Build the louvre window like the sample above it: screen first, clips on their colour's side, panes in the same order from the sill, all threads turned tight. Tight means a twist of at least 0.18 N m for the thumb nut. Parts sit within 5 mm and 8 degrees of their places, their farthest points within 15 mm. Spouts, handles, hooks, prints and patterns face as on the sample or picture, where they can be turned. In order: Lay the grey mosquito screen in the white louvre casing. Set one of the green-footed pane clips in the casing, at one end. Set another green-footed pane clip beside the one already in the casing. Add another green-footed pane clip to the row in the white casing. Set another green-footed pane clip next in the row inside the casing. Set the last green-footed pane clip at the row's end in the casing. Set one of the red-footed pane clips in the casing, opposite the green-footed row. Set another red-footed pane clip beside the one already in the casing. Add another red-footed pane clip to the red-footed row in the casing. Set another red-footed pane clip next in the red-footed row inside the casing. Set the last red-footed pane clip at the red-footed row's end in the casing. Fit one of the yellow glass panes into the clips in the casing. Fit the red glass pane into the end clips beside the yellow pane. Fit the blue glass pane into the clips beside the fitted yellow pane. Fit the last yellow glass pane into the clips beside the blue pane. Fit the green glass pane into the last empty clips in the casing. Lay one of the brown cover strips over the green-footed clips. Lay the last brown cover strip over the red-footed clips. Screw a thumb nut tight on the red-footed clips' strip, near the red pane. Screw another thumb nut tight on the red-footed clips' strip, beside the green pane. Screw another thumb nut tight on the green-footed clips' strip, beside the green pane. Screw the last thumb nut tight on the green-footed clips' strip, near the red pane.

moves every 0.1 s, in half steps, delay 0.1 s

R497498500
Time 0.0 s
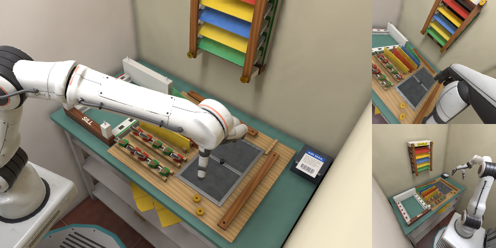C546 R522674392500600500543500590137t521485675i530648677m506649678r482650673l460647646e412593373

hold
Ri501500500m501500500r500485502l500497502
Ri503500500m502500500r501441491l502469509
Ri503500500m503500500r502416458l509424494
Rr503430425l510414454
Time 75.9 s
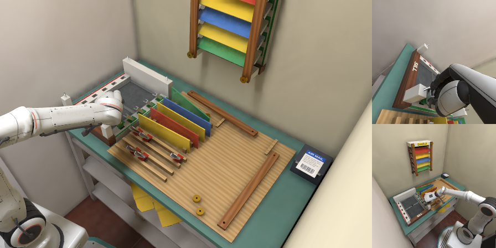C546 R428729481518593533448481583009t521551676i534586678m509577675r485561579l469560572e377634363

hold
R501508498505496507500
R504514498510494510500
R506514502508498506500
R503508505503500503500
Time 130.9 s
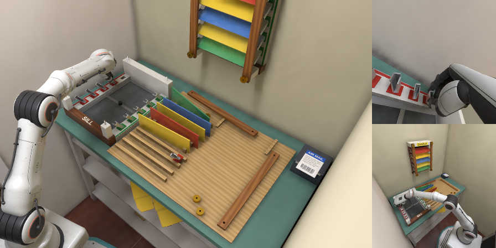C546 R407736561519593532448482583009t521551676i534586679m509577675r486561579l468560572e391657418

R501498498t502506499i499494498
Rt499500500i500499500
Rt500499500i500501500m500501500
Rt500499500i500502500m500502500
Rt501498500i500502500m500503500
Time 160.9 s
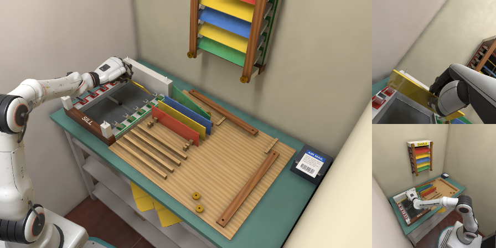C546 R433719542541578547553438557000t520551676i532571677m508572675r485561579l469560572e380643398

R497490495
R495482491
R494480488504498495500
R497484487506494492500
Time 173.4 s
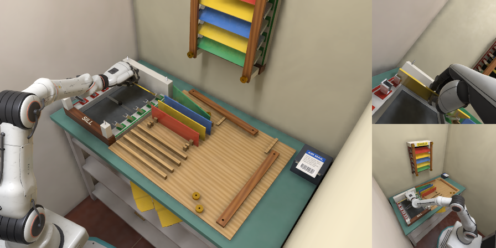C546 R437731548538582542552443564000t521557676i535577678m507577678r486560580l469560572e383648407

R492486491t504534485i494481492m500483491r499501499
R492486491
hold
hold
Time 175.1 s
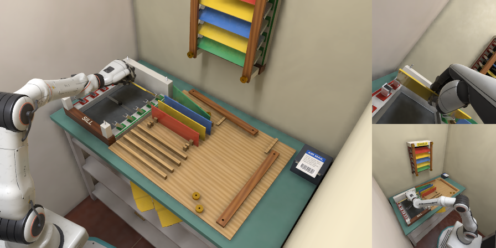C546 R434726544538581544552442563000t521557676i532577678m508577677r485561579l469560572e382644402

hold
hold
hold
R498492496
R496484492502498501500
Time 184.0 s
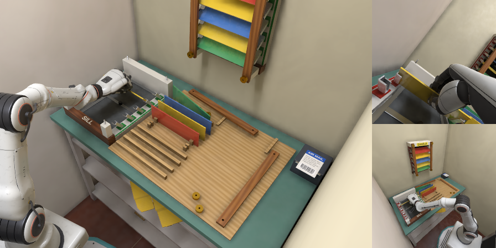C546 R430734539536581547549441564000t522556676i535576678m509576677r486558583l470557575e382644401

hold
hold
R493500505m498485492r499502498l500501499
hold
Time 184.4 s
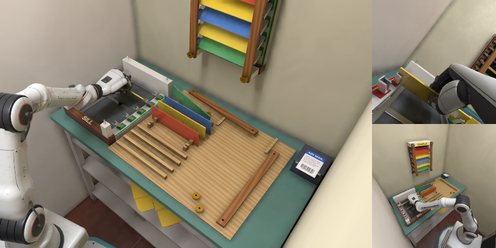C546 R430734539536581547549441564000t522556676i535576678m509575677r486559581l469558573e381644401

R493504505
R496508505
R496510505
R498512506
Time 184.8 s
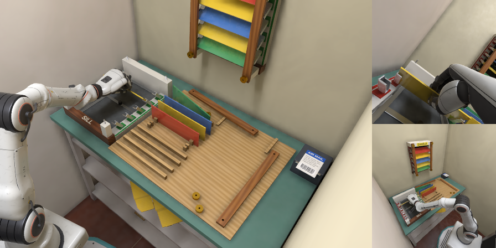C546 R430734540536581547549441564000t521556676i535576678m509576677r486560579l469559572e381644402

hold
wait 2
R499512502
R500508500
R500502497
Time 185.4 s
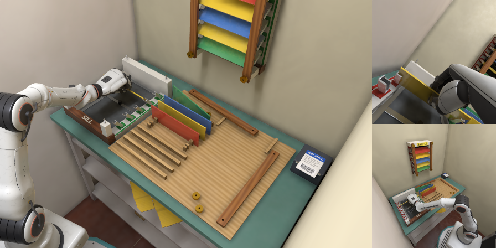C546 R430734541536580547549441564000t522556676i535576678m509576677r486560579l469559572e382644402

R500498497t503521492i496489495m499490495
R500496497t500504499i499498499m500498499
Rt500499500i500501500m500501500
Rt500499500i501501500m500501500
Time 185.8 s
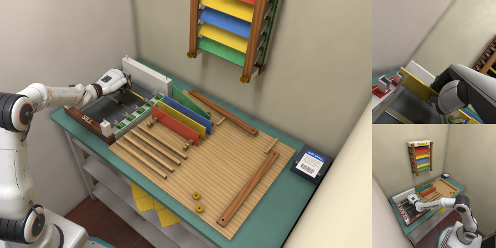C546 R430734540536581547549441564000t522555676i534577678m509576678r486560579l469559572e381644401

Rt500499500i500502500m500502500
Rt500498500i500502500m500502500
Rt500496500i500504500m500504500
Ri500503500
Rt500499500i500503500m500503500r500497504l500500503
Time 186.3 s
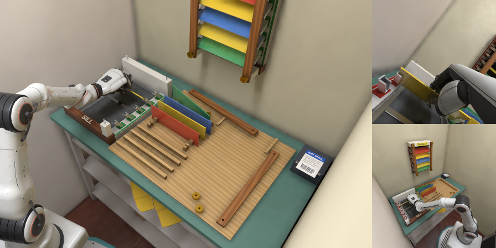C546 R430734540536581547549441565011t522550676i535582678m509581678r486560579l469559572e381644401

Rm500502500r500497509l501497507
Rt500500501i499501500l501498505
Rt500499500r500500504l501498507
Rt500499500r500500503l501499506
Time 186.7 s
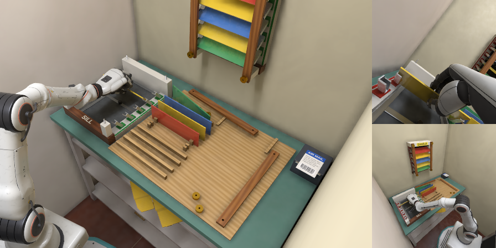C546 R430734540536581547549441565013t522550677i534583678m509583678r486557588l469557579e381644401

Rr500500503l501498504
Rr500500503l501500502
R499492494r500500503l500500501
R491476485r500500503
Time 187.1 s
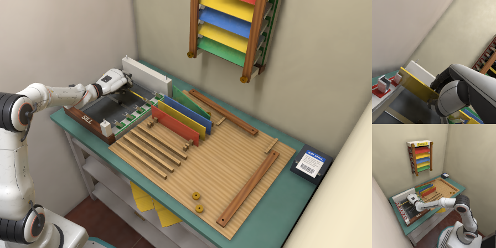C546 R430734540536581547549441565013t522549676i534583678m509583678r486557592l470556584e381644401

R483460476
R484450469499500502500
R499454463493500505500l501500500
R527468460487502510500
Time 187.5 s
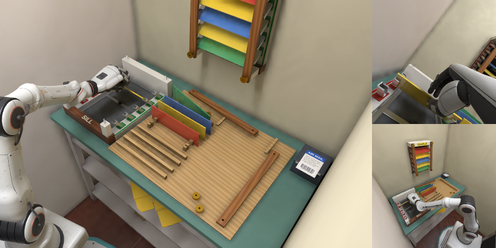C546 R427726535535581546549442565013t522549676i534583678m509583678r486557594l469556584e380641394

R550482458481502513500
R551488462483500515500
R542490470487500513500
R537494473487500510500
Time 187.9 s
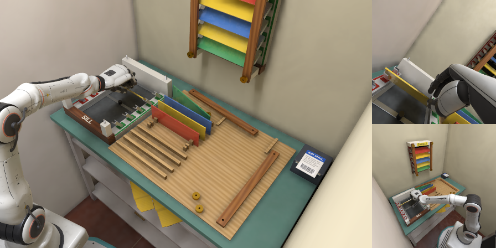C546 R436723526527589536554455571013t522549676i534583678m509583678r486557594l470556584e381638386

R536494475487502510500
R536494475487502510500
R537494473487502510500
R540496470487500510500
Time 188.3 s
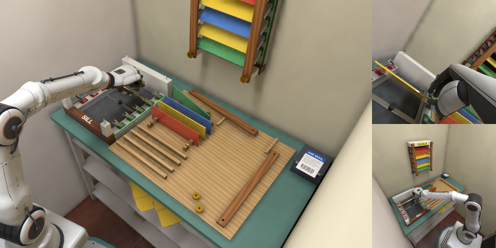C546 R444722520520595526558468575013t522549676i534583678m509583678r486557594l470556584e384638384

R542494470486500511500
R542494470486502511500
R556494460487502510500
R574492444487502510500
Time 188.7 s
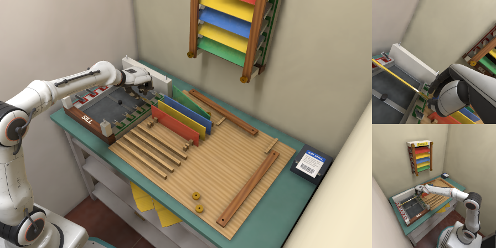C546 R455721513512598515561481577013t522549676i534583678m509583678r486557594l470556584e387638385

R584490437491502508500
R587490434
R585492430501502498500
R582490430505502494500
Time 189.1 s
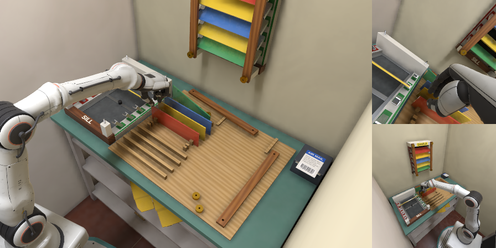C546 R474720499508599512563486577013t522549676i534583678m509583678r486557594l470556584e391638382

R573492438505502494500
R563496448505502494500
R544506461505500494500
R527518473
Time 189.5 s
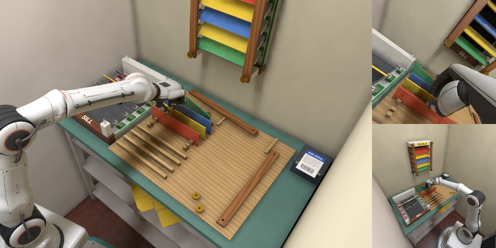C546 R488719488512598516562480576013t522549676i534583678m509583678r486557594l470556584e393638379

R514522486
R504520495
R498512499
hold
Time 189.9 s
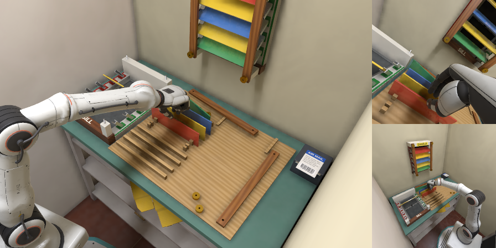C546 R490724487513598516562479576013t522549676i534583678m509583678r486557594l470556584e394638379

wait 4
R498498499
hold
hold
R500514497
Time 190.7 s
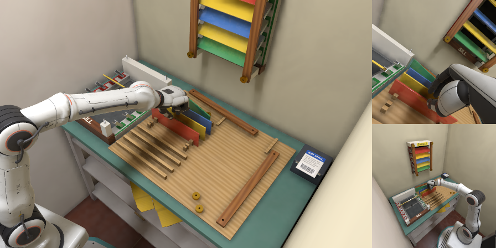C546 R490724487513598516562479575013t522549676i534583678m509583678r486557594l470556584e394638379

R499530494
R499540494
R500540497
R500534497
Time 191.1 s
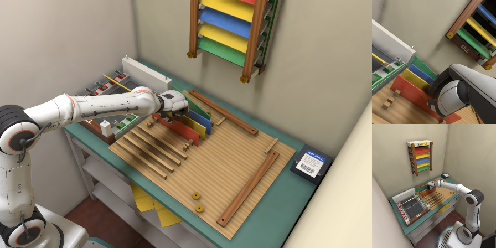C546 R490731486513598516562479576013t522549676i534583678m509583678r486557594l470556584e395639380

R500520497t500502500i500497500m500498500
R500508500501500498500t500504500i500495500m500495500
R500504503t500504500i500495500
Rt500504500i500495500m500495500
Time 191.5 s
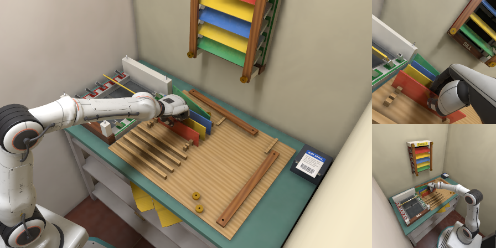C546 R490735486513598517562479575006t522553676i534579678m509579678r486557594l470556584e397639382

Rt500504500i500495500m500495500
Rt500499500i500497500m500499500
Rt501513496i498494498m500495497r500500498l500500499
R500496497t503527489i497489494m499490493r500500496l500500496
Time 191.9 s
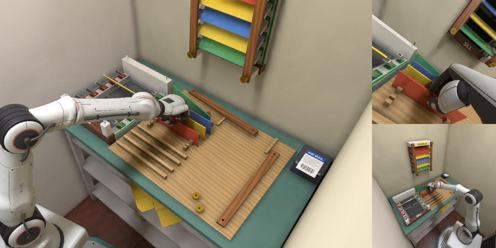C546 R490735486513598517562479575003t522552677i534576679m509577678r486557594l470556584e397639382

R500476497t504537483i496484492m499485491r500500496l501501496
R498454499t504535485r500500496l501501496
R497438500i496483493m498484492r500500496l501501496
R495432503503500497500r500501496
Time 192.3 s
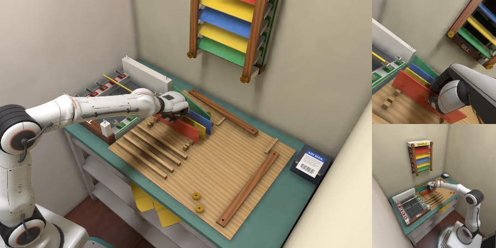C546 R490730486513598516562479575000t522556676i533576678m510577677r486557589l470557580e395639380

R483420512507500495500r500501496l500501497
R468412523508500493500r500501496l500501497
R453412536510500490500
R442420546512500489500r500501497l500501497
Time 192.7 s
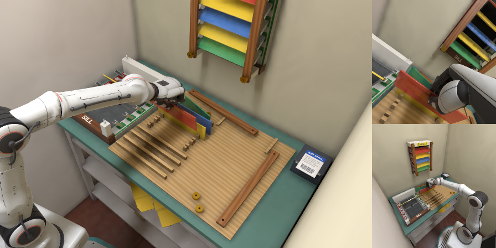C546 R485712491518596521561472574000t521556676i533576678m507576677r486558583l470558575e390637376

R433432554513498490500
R431442557513498490500r499502498l500501498
R434460552512500489500
R443474544510500490500
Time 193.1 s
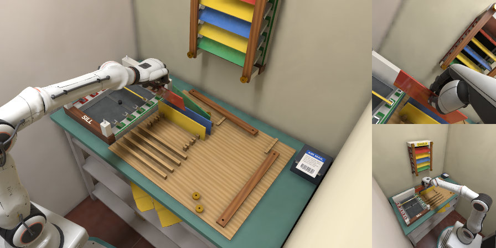C546 R470697504527591531558459571000t521556676i533576678m507576677r486559581l469559573e382635372

R446482541511500493500r500502498
R449486538511500493500
R450490537509498492500
R450494537509498492500
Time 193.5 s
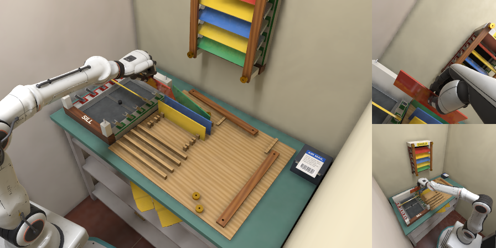C546 R460694512531588536555452568000t521556676i533576678m507576677r486561579l469559572e381635372

R450498537509500495500
R446504541511500493500
R442506543510500490500
R437516549510500490500
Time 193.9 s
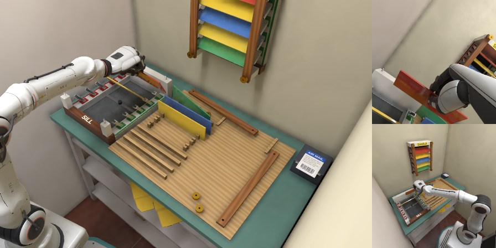C546 R448695521536583542552444565000t521556676i533576678m507576677r486561579l469559572e380635374

R429528556513498490500
R428546560513498490500
R438558561512498492500
R464562551509498492500
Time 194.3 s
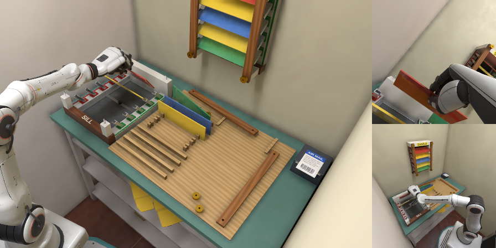C546 R433702534542576549548435560000t521556676i533576678m507576677r486561579l469559572e379637383

R490560538508498493500
R505546525
R510530516503500500500
R508512506
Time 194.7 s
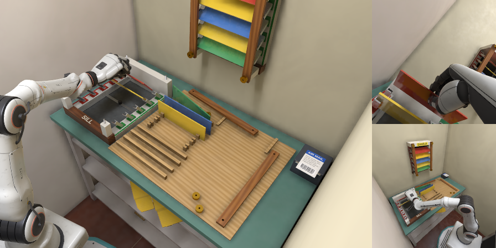C546 R431714543544573553545431557000t521556676i533576678m507576677r486561579l469559572e380641396

hold
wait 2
R503498497
Rt503533485i496482493m500485493
hold
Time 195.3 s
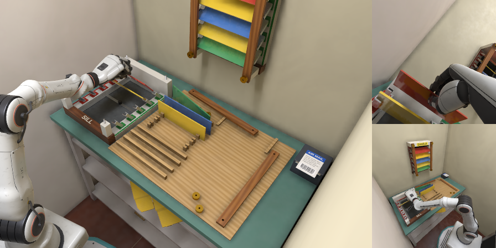C546 R432715544544572553545431557000t521556676i533576678m507576677r486561579l469559572e380642398

hold
hold
hold
R501496496
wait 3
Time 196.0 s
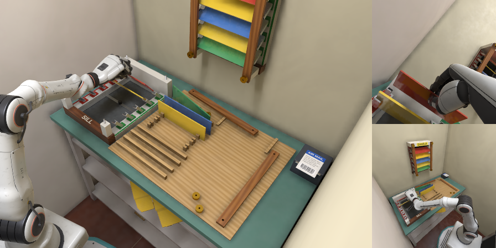C546 R432715543544572553545431557000t521556676i532576678m508576677r486561579l469559572e380642398

R503506505501500496500
R506512512499500494500
R507518513
R508512506
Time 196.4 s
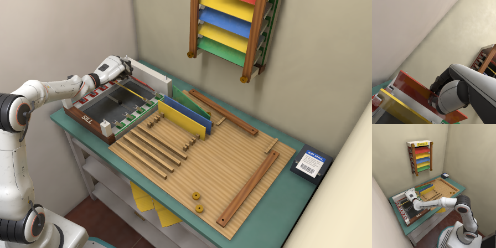C546 R433717546546572553543430557000t521556676i532576678m508576677r486561579l469559572e381643400

R504510498494496501500
R498500496492494501500
R494494501
R492498504499498502500
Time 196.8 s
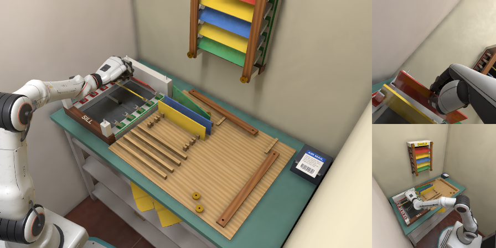C546 R433719546544574551542433561000t521556676i532576678m508576677r486561579l469559572e381644401

R497504503502498504500
R505504497505496507500
R508504496501500508500
R504498498496504512500
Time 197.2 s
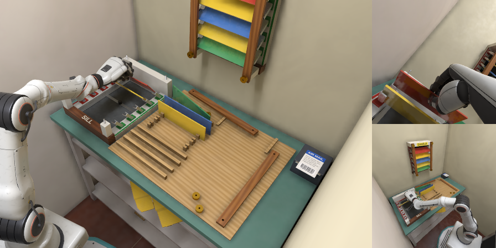C546 R433721547541575552544434561000t521556676i532576678m508576677r486561579l469559572e382644401

R500496500495504509500
R500496497
hold
hold
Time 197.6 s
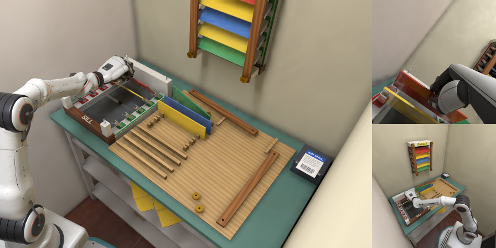C546 R433721547538578549548438561000t521556676i532576678m508576677r486561579l469559572e382644401

hold
hold
R504504501501500498500
R507512503
R512516504499500502500
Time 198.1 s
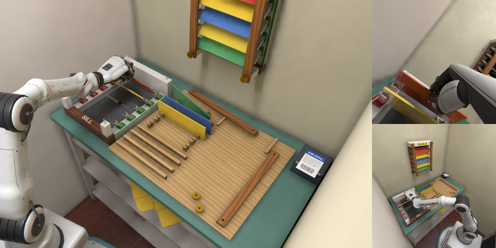C546 R433722547539578550548437561000t521556676i532576678m508576677r486561579l469559572e382644402

R516516503493500505500
R517520504487502510500
R521526506484502513500
R522528508483500515500
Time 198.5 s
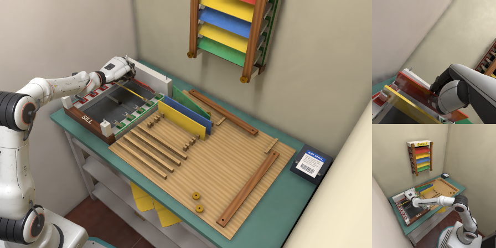C546 R434724549536581546549441564000t521556676i532576678m508576677r486561579l469559572e383646404

R518528509483500515500
R517526508486502511500t502534485i497483492m500487494
R515526507490500510500
R511518506493500505500
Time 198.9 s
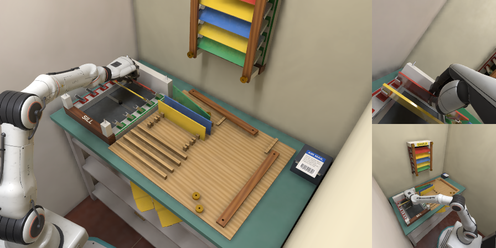C546 R437729551528589536555454570000t521555676i532575678m508575676r486561579l469559572e385648408

R507518503497500503500
R504518501497500503500
R503514500
hold
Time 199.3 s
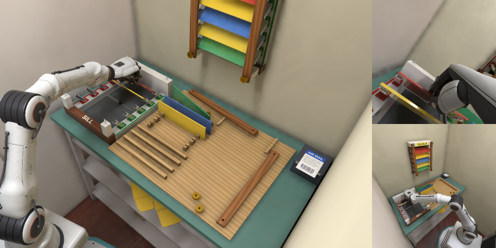C546 R439731552526591534556458571000t521555676i532575677m509575676r486561579l469559572e386650410

hold
R504514498500498503500t503538482
R507514498499498504500
R508516496498500506500
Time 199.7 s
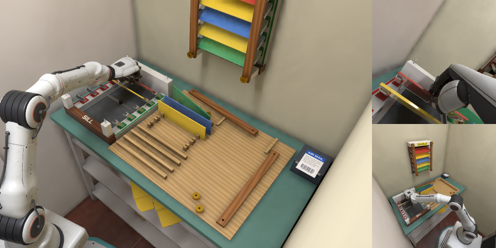C546 R439731553525590535556457571000t521555676i532575677m509575676r486561579l469559572e387650410

R511518496499500507500
hold
hold
hold
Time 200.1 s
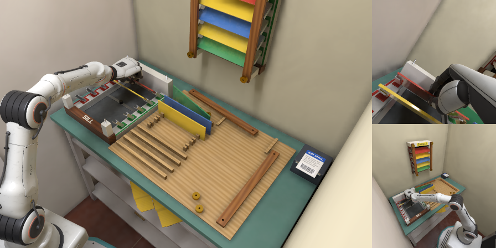C546 R439731553522591535557459571000t521555676i532575677m509575676r486561579l469559572e387650410

hold
hold
hold
R503512497
R503506497
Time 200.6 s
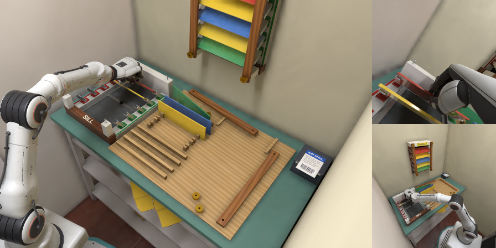C546 R439731553522591535557459571000t521555676i532575677m509575676r486561579l469559572e387650410

R501500498
R498498499t502530488i498487495m499490496
Rt500511497i499496499m499497499
R498498496t500499500i500501500m500501500
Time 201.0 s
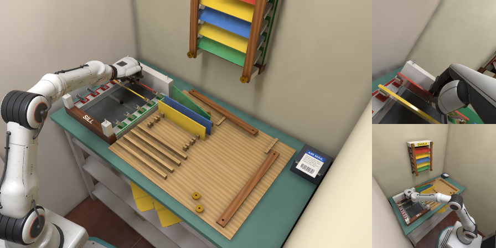C546 R439731553522591534557459571000t521554676i533575677m509575676r486561579l469559572e387650410

hold
Rt500499500i500502500m500502500
Rt500499499i500502500m500502500
Rt500498499i500504500m500504500
